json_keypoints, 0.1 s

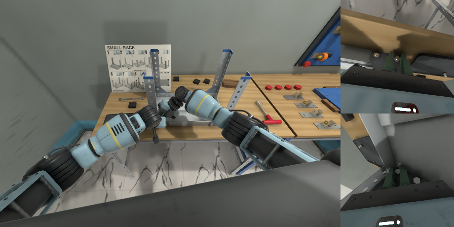R 578 -15 24, -12 71 -69, -12 -70 -70, 14. L 544 -4 21, 43 -6 -90, 17 99 1, 19. Base. Head -10 49. Camera 140 -14 576, 65 -11 -75, -17 -99 0
{"right": {"points": [592.2, -99.8, 107.3, 580.1, -2.5, 36.0, 575.9, -26.5, 12.2]}, "left": {"points": [492.5, 4.0, 129.1, 547.6, 15.4, 21.3, 541.1, -22.7, 20.9]}, "base": [0.0, 0.0, 0.000], "head": [-0.172, 0.850]}

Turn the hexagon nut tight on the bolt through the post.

{"right": {"points": [597.3, -111.0, 117.2, 586.0, -9.0, 50.6, 580.3, -42.2, 17.5]}, "left": {"points": [478.8, 6.4, 140.1, 533.8, 17.8, 32.3, 527.3, -20.3, 31.9]}, "base": [0.2, 0.1, 0.000], "head": [-0.175, 0.850]}
